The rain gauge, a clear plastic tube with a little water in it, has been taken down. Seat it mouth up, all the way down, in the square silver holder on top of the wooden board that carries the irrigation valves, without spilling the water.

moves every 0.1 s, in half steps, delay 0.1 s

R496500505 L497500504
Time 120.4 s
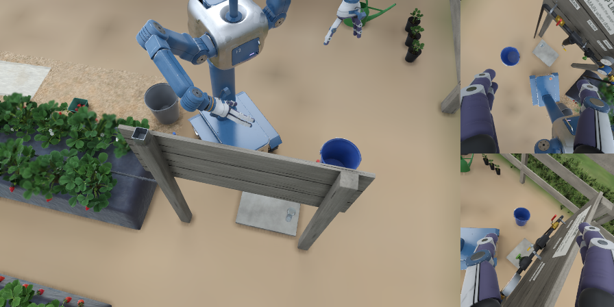C562 R501775441577562517544468416126t500425646i512574647m488574647e410725503 L603743508500597475409489461126t500575645i512426647m488426647e556708592

R496506505500504504500
R502520508499506512500
R512542514497510520500
R518562517494514528500
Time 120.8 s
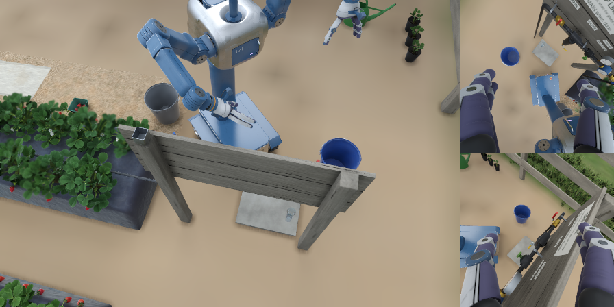C562 R502779441574566514543471415126t500425646i512574647m488574647e412724504 L603742509500597475409489460126t500575645i512426647m488426647e556708592

R517576520491518534500
R514588522488520538500
R506594524485520540500
R497594524481520537500
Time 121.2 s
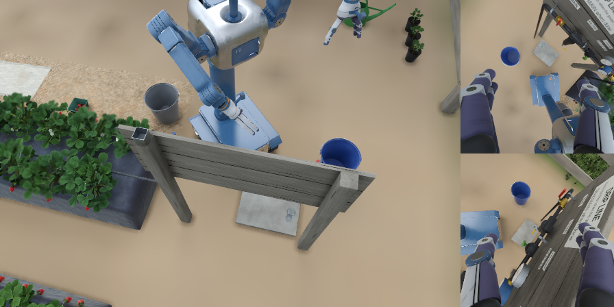C562 R506796444556583501539475411126t500425646i512574647m488574647e422717507 L603743508499597475409489460126t500575645i512426647m488426647e556708592

R488592529478518536500
R480592531476516535500
R474582532476512531500
R472570533476508524500
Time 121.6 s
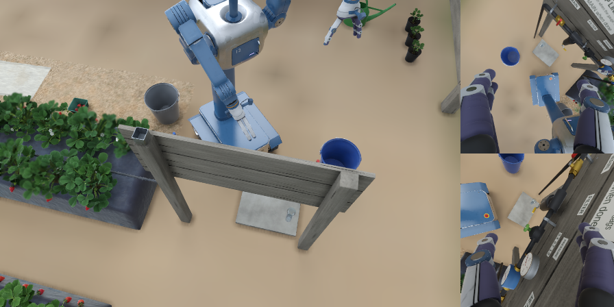C562 R503816449532593482535470411126t500425646i512574647m488574647e440711514 L603743508499597475409489460126t500575645i512426647m488426647e556708592

R472554528482504517500
R477536521488502511500
R482520514492500506500
hold
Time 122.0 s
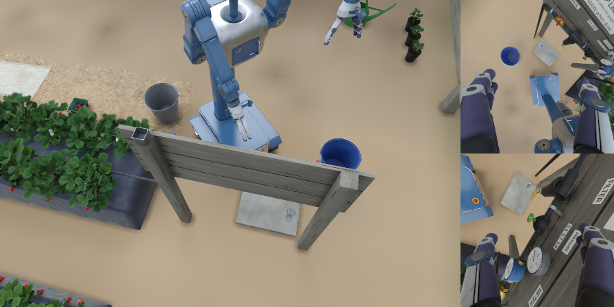C562 R499827454520593470536464414126t500425646i512574647m488574647e454710519 L603743509499597475409489460126t500575645i512426647m488426647e556708592

hold
hold
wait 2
R495496503
R493496504
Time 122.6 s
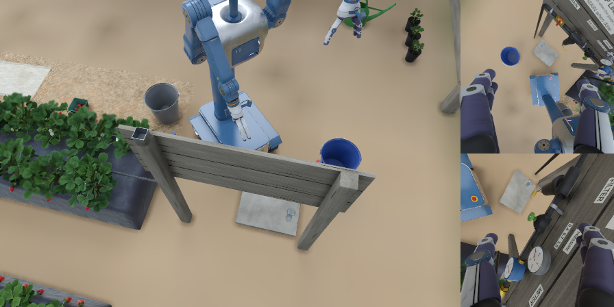C562 R498827454520593469537463415126t500425646i512574647m488574647e455710520 L603743508499597475409489460126t500575645i512426647m488426647e556708592

hold
hold
hold
hold
R498496501498502501500
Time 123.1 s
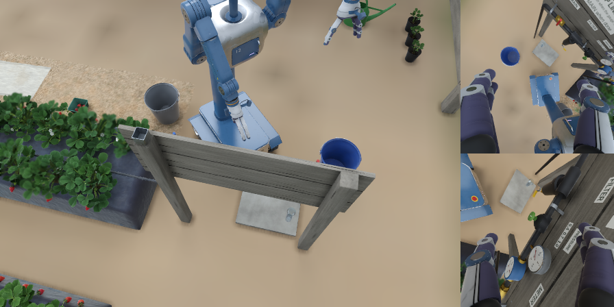C562 R498827455520593469537463415126t500425646i512574647m488574647e454710520 L603743508499597475409489460126t500575645i512426647m488426647e556708592

R496496497497504499500
R496496493496506497500
R496494488493508495500
R499492485491510491500
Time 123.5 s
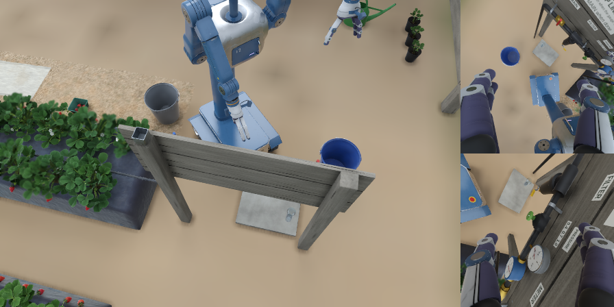C562 R498827453520592467534462414126t500425646i512574647m488574647e455710520 L603743509499597475409489460126t500575645i512426647m488426647e556708592

R503492485489512488500
R509492484490512485500
R514490488492512481500
R520492494496510475500
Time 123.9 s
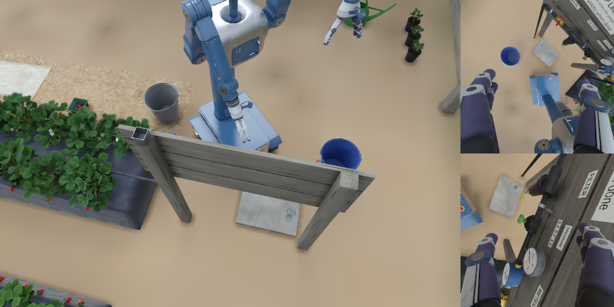C562 R501825450525588459523453415126t500425646i512574647m488574647e455710520 L603743509499597475409489460126t500575645i512426647m488426647e556708592

R527494504499508469500
R531496515505506466500
R536496529514502466500
R538498541521500466500
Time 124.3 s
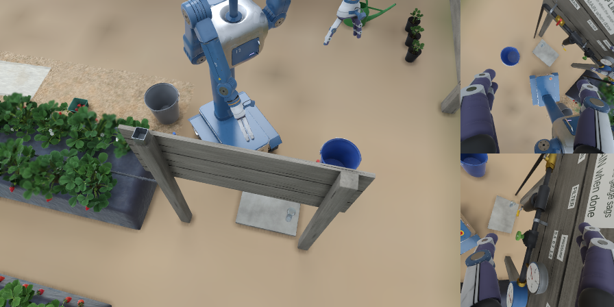C562 R508823451541581458507451413126t500425646i512574647m488574647e454710519 L603743508499597475409489460126t500575645i512426647m488426647e556708592

R534502552524500469500
R527504560529498473500
R524506567534496480500
R516508569537496485500
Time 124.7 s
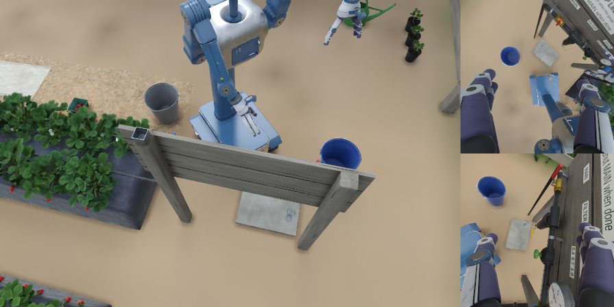C562 R516823461557577473499467405126t500425646i512574647m488574647e453710518 L603743508499597475409489460126t500575645i512426647m488426647e556708592

R508508566535496488500
R502508560532498492500
R499506550528498497500
R496506540522498499500
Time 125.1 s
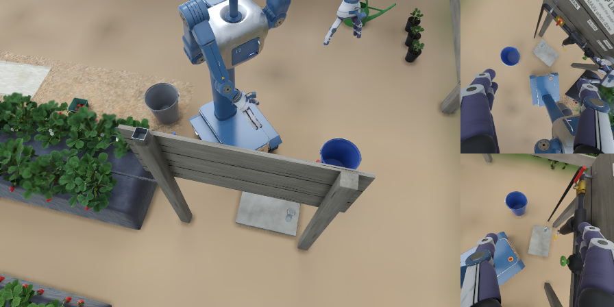C562 R518825474563577493500491400126t500425646i512574647m488574647e452711517 L603743508499597475409489460126t500575645i512426647m488426647e556708592

R497504529514498501500
R498500517507498501500
hold
hold
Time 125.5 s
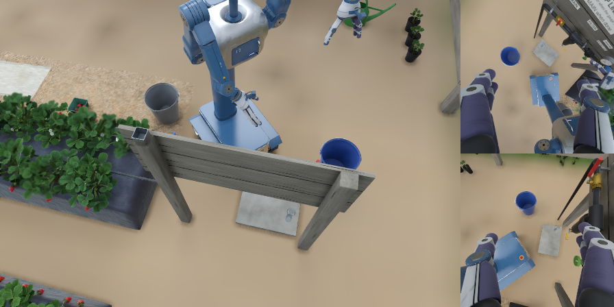C562 R518825479562578501501500400126t500425646i512574647m488574647e452711517 L603743508499597475409489460126t500575645i512426647m488426647e556708592

hold
hold
R499500503
hold
R500500504
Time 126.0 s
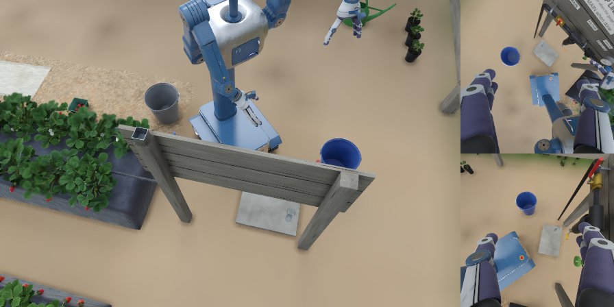C562 R518826479563578501501500400126t500425646i512574647m488574647e452711517 L603743508499597475409489460126t500575645i512426647m488426647e556708592

hold
hold
hold
R499500503 L497500504
R498506501 L497506504
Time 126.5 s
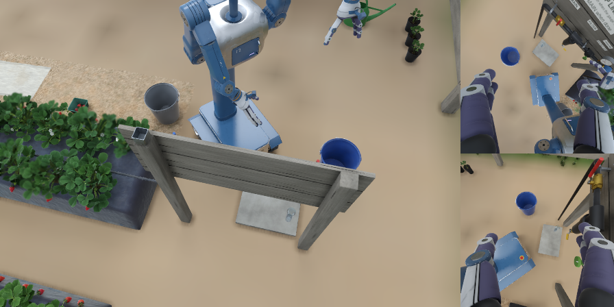C562 R518826479563578501501500400126t500425646i512574647m488574647e453711517 L603743508499597475409489460126t500575645i512426647m488426647e556708592

R497512504e524530469 L498512505e527530452
R497520504e522538473 L498520505e527540452
R499526503e525546475 L496526505e526548450
R499532503e526550473 L496532505e526552450
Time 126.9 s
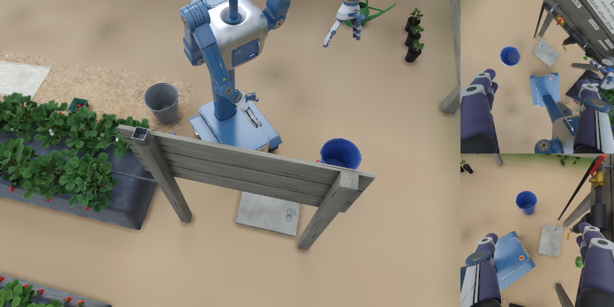C562 R518829479563578501501500400126t500425646i512574647m488574647e453713517 L603746509499597475409489460126t500575645i512426647m488426647e556711592

R499540503e526556473 L497540504e527556452
R497548504e528560467 L498548505e526560455
R499554503e530564464 L498554505e525558457
R499552503e531562465 L497550504e524556456
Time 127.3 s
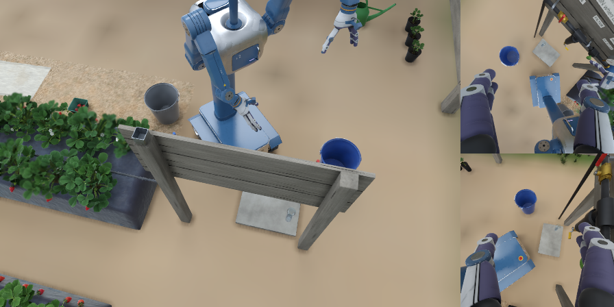C562 R518838479563578501501500400126t500425646i512574647m488574647e453722516 L603755509499597475409489460126t500575645i512426647m488426647e556719592

R499546503e529560469 L497544504e526558455
R497540504e525558475 L497540504e525558453
R497538504e524556476 L497540506e526558455
R498540505e525558475 L497542506e524558456
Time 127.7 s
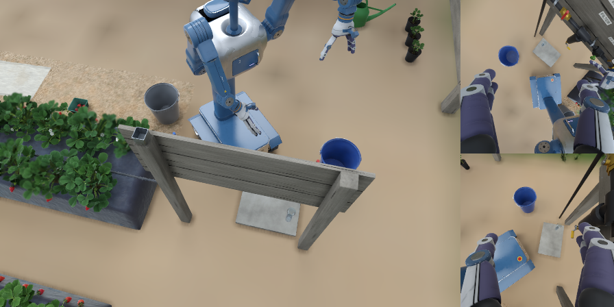C562 R518848479563578501501500400126t500425646i512574647m488574647e454731515 L603765509499597475409489460126t500575645i512426647m488426647e556728592

R499544503e526558473 L497542504e524558456
R499546503e525560471 L497544504e524558456
R499542503e523558474 L497542504e524558456
R497542504e524558476 L497542504e524558456
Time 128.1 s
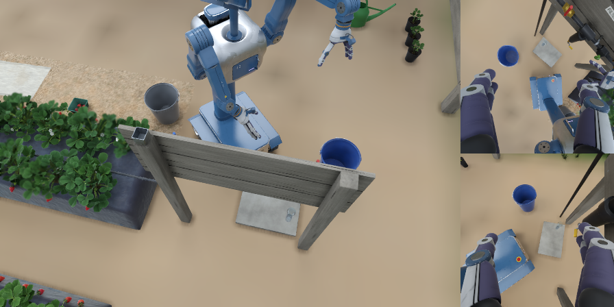C562 R518858479563578501501500400126t500425646i512574647m488574647e454741515 L603775509499597475409489460126t500575645i512426647m488426647e556737592

R497540504e524556476 L497540504e524558456
R499542503e524558474 L497544504e524556456
R499542503e524558474 L497542504e525556457
R499542503e525558475 L497542504e523558458
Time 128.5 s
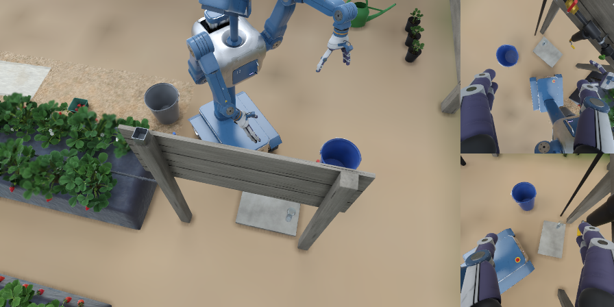C562 R518866479563578501501500400126t500425646i512574647m488574647e454750515 L603784509499597475409489460126t500575645i512426647m488426647e556746592

R499544503e524558474 L497544504e523556458
R499542503e524558474 L497542504e523556458
R497542504e523558474 L498542505e523556458
R499538503e520556478 L499538503e523556458
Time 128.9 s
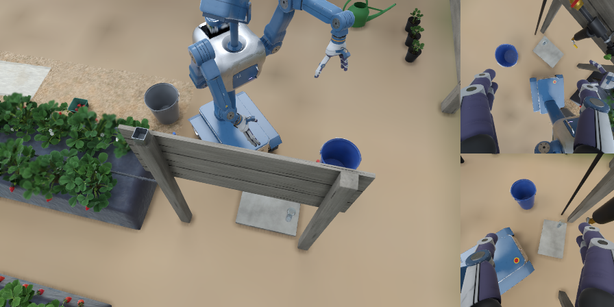C562 R518876479563578501501500400126t500425646i512574647m488574647e454759515 L603793509499597475409489460126t500575645i512426647m488426647e556755592

R497542504e523558474 L497542504e523556458
R499542503e524558476 L497542504e521556459
R499542503e523556474 L497542504e522556461
R499540503e522556477 L497540504e523556458
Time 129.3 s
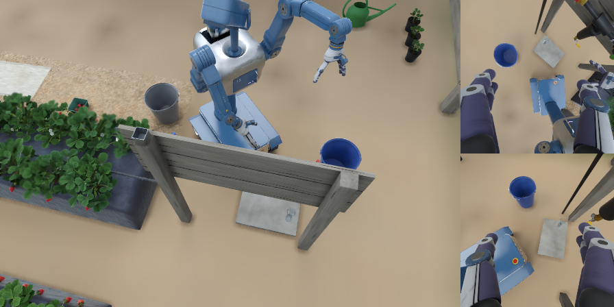C562 R518884479563578501501500400126t500425646i512574647m488574647e454768515 L603801509499597475409489460126t500575645i512426647m488426647e556764592

R497542504e522556477 L497542504e521556459
R499540503e522556477 L499540503e522556461
R499542503e524556476 L499540503e522556461
R499540503e522556477 L497540504e522556461
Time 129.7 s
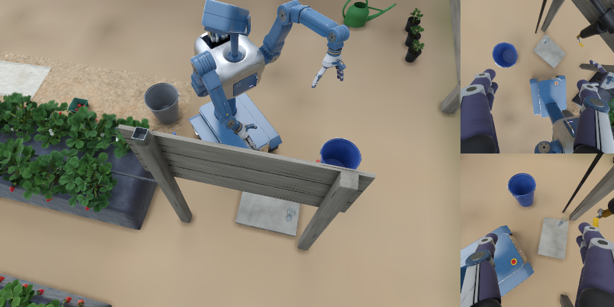C562 R518893479563578501501500400126t500425646i512574647m488574647e454777515 L603810509499597475409489460126t500575645i512426647m488426647e557773591

R497542504e521558475 L497542504e521556462
R499542503e521556475 L497542504e521556462
R499542503e523556474 L497542504e521554462
R499540503e522556477 L497542504e521554462
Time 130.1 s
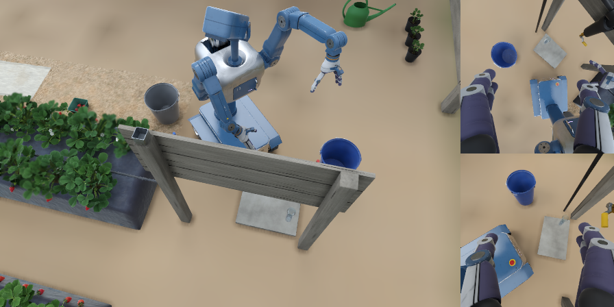C562 R518902479563578501501500400126t500425646i512574647m488574647e454786515 L603819509499597475409489460126t500575645i512426647m488426647e557782591

R499538503e520554478 L497540504e521554462
R499540503e520556478 L497540504e521556462
R499538503e517554480 L499536503e522556461
R499532503e515552485 L499530503e521556459
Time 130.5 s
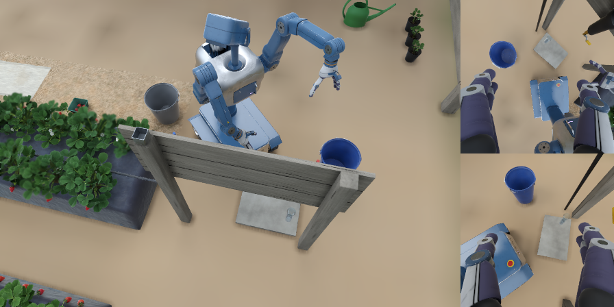C562 R518911479563578501501500400126t500425646i512574647m488574647e454794515 L603828509499597475409489460126t500575645i512426647m488426647e557791591

R499522503e515542485 L497524504e521546462
R497514504e518532479 L497516504e520532465
R497508504e520522474 L497508504e520520465
Re520516474 Le520514465
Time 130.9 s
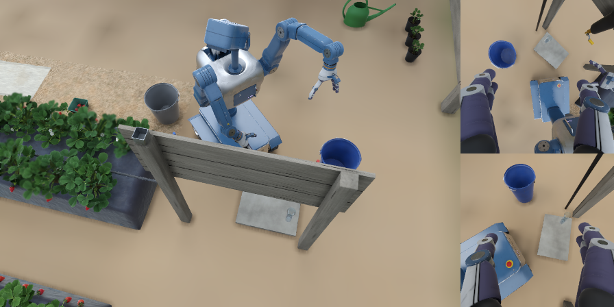C562 R518915479563578501501500400126t500425646i512574647m488574647e453801516 L603832509499597475409489460126t500575645i512426647m488426647e557798590

hold
hold
R499502503 L497502504
R499508503e521520475 L497506504e520520465
R498514501e519528476 L499514503e520528465
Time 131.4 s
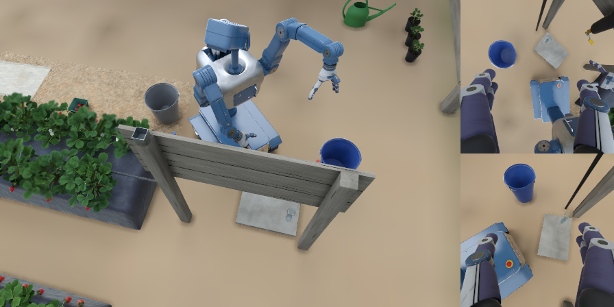C562 R518916479563578501501500400126t500425646i512574647m488574647e454801516 L603833509499597475409489460126t500575645i512426647m488426647e557799590

R498520501e517536477 L499522503e520536465
R499526503e520542478 L497528504e520542465
R499536503e522550477 L497534504e520550465
R499542503e521554475 L497542504e520554465
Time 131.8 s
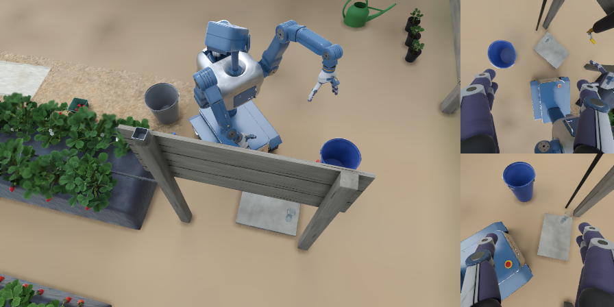C562 R518920479563578501501500400126t500425646i512574647m488574647e453805516 L603837509499597475409489460126t500575645i512426647m488426647e557803590

R499548503e524558472 L499548503e519554467
R499552503e526558468 L499552503e518552470
R499550503e524558472 L497548504e518554470
R499544503e521558475 L497546504e519554467
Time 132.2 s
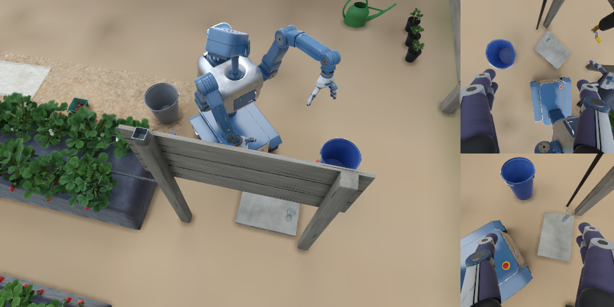C562 R518930479563578501501500400126t500425646i512574647m488574647e454815515 L603847509500597475409489460126t500575645i512426647m488426647e557811591

R499540503e518556479 L497542504e519554467
R499540503e518554479 L499542503e519554467
R498542501e520556478 L499542503e519554467
R498540501e518554479 L499540503e519552467
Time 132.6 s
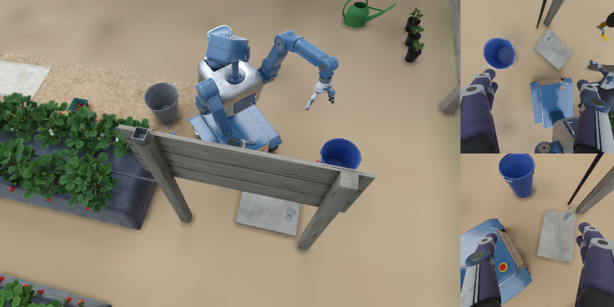C562 R518939479563578501501500400126t500425646i512574647m488574647e455824514 L603856509499597475409489460126t500575645i512426647m488426647e557820591

R499538503e517554480 L497538504e519552467
R499542503e518554479 L497542504e517554468
R499542503e518556479 L497542504e517554468
R499542503e520556478 L499542503e517554468
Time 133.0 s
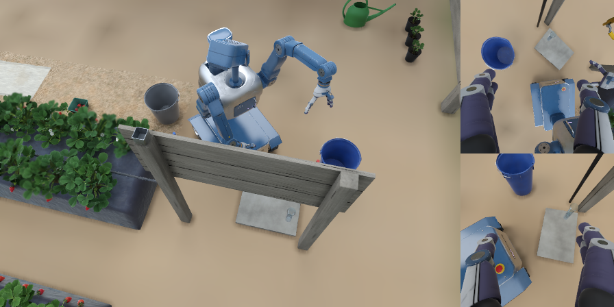C562 R518948479563578501501500400126t500425646i512574647m488574647e455833514 L603865509499597475409489460126t500575645i512426647m488426647e557829591

R499542503e518554479 L499542503e517554468
R499542503e518556479 L499542503e517554468
R500538500e517552480 L498538501e517552468
R498538501e517552480 L496540502e517552468
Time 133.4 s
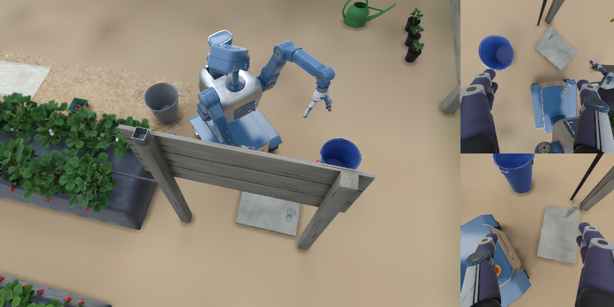C562 R518957479563578501501500400126t500425646i512574647m488574647e455841514 L603874509499597475409489460126t500575645i512426647m488426647e557838590

R499540503e517552480 L497540504e515552469
R499544503e518556479 L497544504e516554471
R499544503e517556480 L499542503e516554471
R498544501e518556479 L499544503e516554471
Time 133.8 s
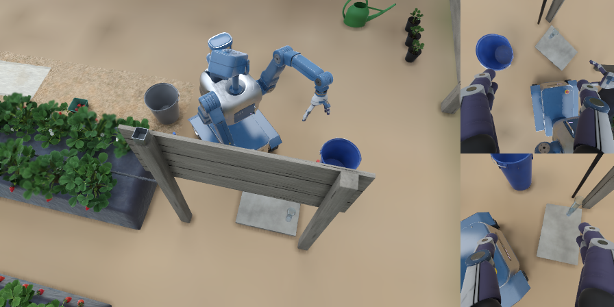C562 R518966479563578501501500400126t500425646i512574647m488574647e455850514 L603883509499597475409489460126t500575645i512426647m488426647e557847590

R499542503e517554480 L499542503e516554471
R501542502e517554480 L499542503e516552471
R499540503e516554483 L498542501e516554471
R498540501e515552481 L498540501e515552472
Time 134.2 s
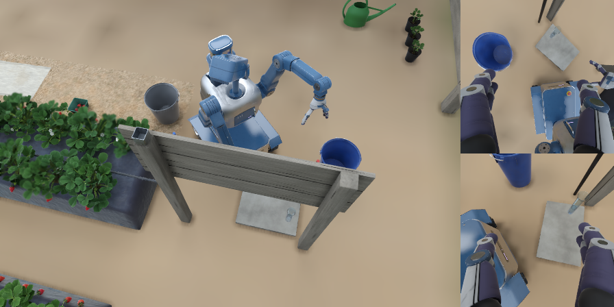C562 R518975479563578501501500400126t500425646i512574647m488574647e455860514 L603892509499597475409489460126t500575645i512426647m488426647e557856590

R498542501e517554480 L497542504e515550472
R500542500e517554480 L497542504e516552474
R501540502e516552483 L499540503e515552472
R499542503e516554483 L499542503e515554472
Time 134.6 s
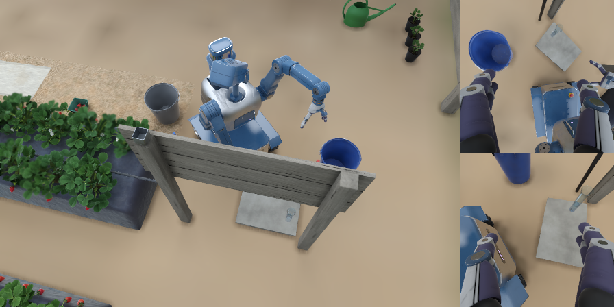C562 R518984479563578501501500400126t500425646i512574647m488574647e455868514 L603901509499597475409489460126t500575645i512426647m488426647e557865590

R499542503e515554481 L498544501e516554474
R498540501e515554481 L498542501e516552474
R498540501e515552481 L499540503e516550474
R498540501e515552481 L499540503e514550475
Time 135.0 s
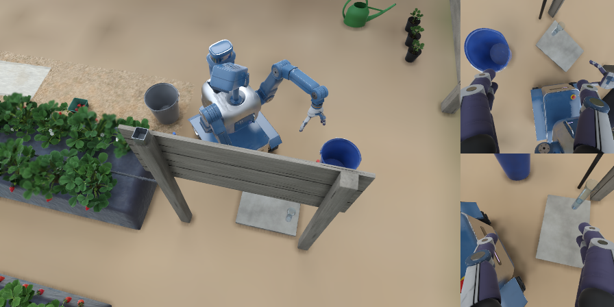C562 R518993479563578501501500400126t500425646i512574647m488574647e455877514 L603910509499597475409489460126t500575645i512426647m488426647e558874590

R501538502e516550483 L499538503e514550475
R501536502e515550485 L498536501e514550475
R499534503e511550487 L499534503e515552472
R498526501e507544492 L499526503e515548472
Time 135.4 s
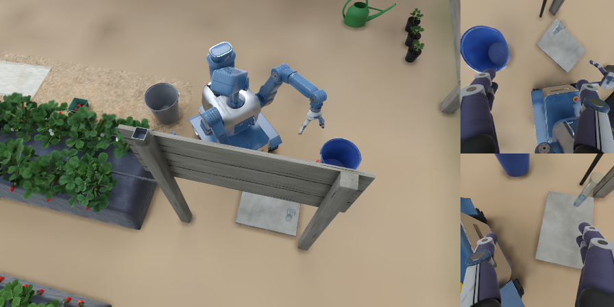C562 R518999479563578501501500400126t500425646i512574647m488574647e455886514 L603918509499597475409489460126t500575645i512426647m488426647e558883590

R498518501e510534488 L497520504e515538472
R500510500e514524484 L498512501e514524475
hold
hold
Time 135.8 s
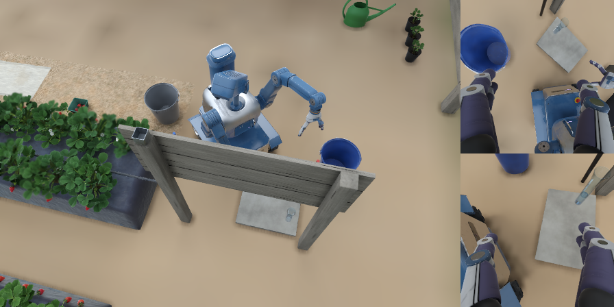C562 R518999479563578501501500400126t500425646i512574647m488574647e454891516 L603922509499597475409489460126t500575645i512426647m488426647e558889589

hold
R500502500500502500500t500501500i500499500m500499500
R510508488499506498500t500512500i500488500m500488500
R522516473501512497500
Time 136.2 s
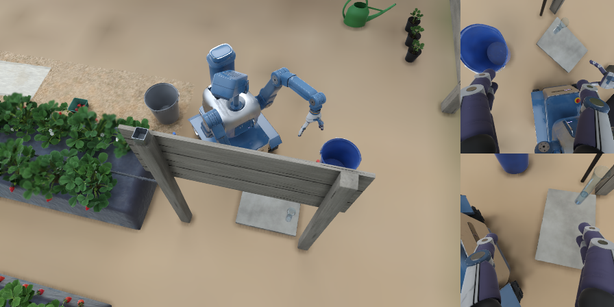C562 R519999479563578500500500400126t500426646i512573647m488573647e454892515 L603923509499597475409489460126t500575645i512426647m488426647e558889589

R536528456500518496500t500511499i500489499m500489499
R547538443499522494500t500507499i500490499m500490499
R556544434499526494500t500506500i500489500m500489500
R562546429498528492500t500506500i500495500m500495500
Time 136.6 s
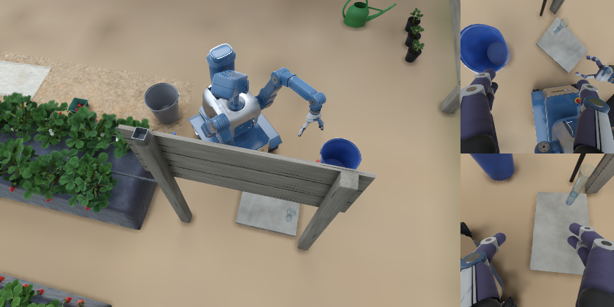C562 R527999468564576492487500401100t500440645i512557646m488557646e466896511 L603923509499597475409489460126t500575645i512426647m488426647e558889589

R566550429497528490500t500506500i500495500m500495500
R566550431496526488500t500501500i500498500m500498500
R568550432496526488500t500506501i500489500m500489500
R571550433493528488500t500502500i500499500m500499500
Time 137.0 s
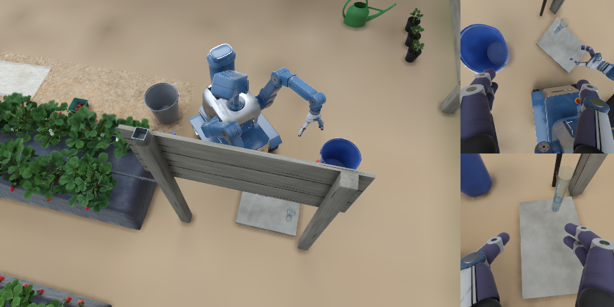C562 R540999453566572479469501405089t500445646i512551647m488551647e482908504 L603923509500597475409489460126t500575645i512426647m488426647e558889589

R572548435493526486500t500506500i500496500m500496500
R572546435493526486500t500501499i500504500m500504500
R566542440493524486500
R559536449491522487500
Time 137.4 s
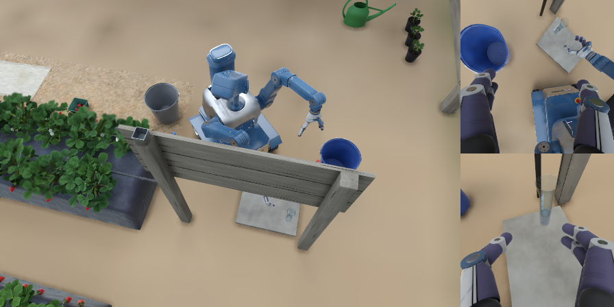C562 R555999439567565464452501412082t500450646i512548647m488548647e494923498 L603923509499597475409489460126t500575645i512426647m488426647e558889589

R545526461493518490500t500499500
R532516474494512494500
R518506486495506496500
hold
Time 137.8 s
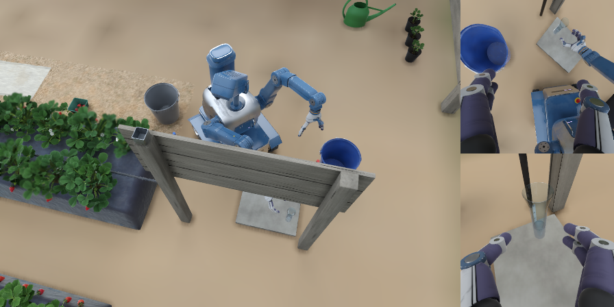C562 R564999431566559454443500418085t500448645i512550647m488550647e500934496 L603923509499597475409489460126t500575645i512426647m488426647e558889589

hold
hold
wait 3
R500496500
hold
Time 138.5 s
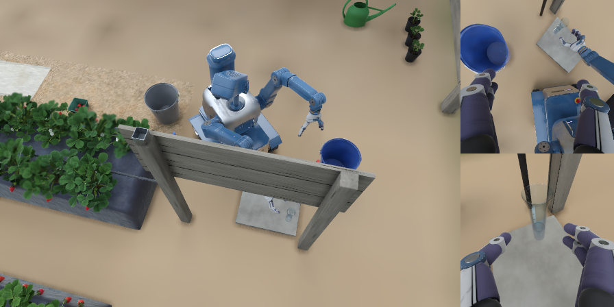C562 R564999430567558453443500418085t500448645i512550647m488550647e500935495 L603923509499597475409489460126t500575645i512426647m488426647e558889589

hold
hold
R509506495t500513500i500488500m500488500
R519514488500502500500
R526524482503504501500i500488500m500488500
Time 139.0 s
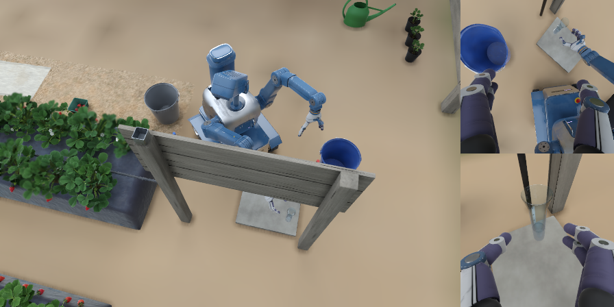C562 R565999430567558453443500418081t500451646i512548647m488548647e500936495 L603923509499597475409489460126t500575645i512426647m488426647e558889589

R533528476t500505500i500495500m500495500
R536532474501502502500t500503500i500495500m500495500
R536532474501504502500t500504500i500496500m500496500
R535530477
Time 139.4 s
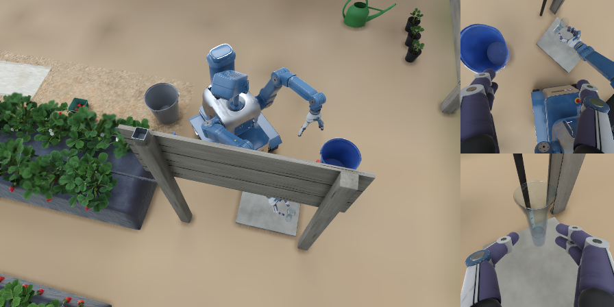C562 R572999425565560453441501419059t500461646i512537647m488537647e502945492 L603923509499597475409489460126t500575645i512426647m488426647e558889589

R532526479t500510499i500492499m500492499
R526520484500502500500t500503500i500497500m500497500
R518514491t500499500i500501500m500501500
R508506498i500503500m500503500
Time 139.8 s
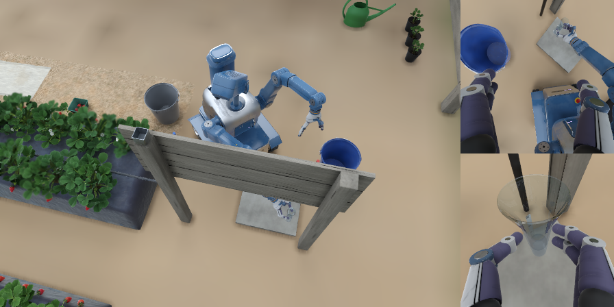C562 R579999419564560452440501420045t500469645i512531646m488531646e502956490 L603923509499597475409489460126t500575645i512426647m488426647e558889589

R501502502
Ri500501500m500501500
hold
Rt500505500i500495500m500495500
hold
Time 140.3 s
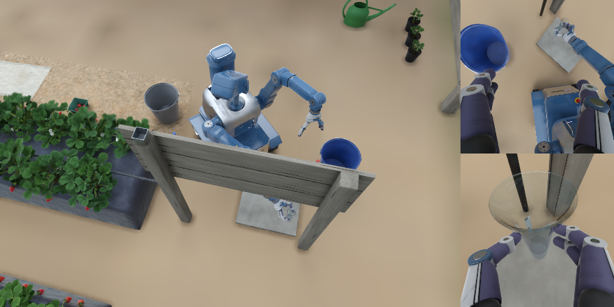C562 R580999418564560452439501421052t500465645i512534646m488534646e503958489 L603923509499597475409489460126t500575645i512426647m488426647e558889589

Ri500495500m500495500
Rt500505500i500495500m500495500
Rt500505500i500495500m500495500
Rt500505500i500495500m500495500
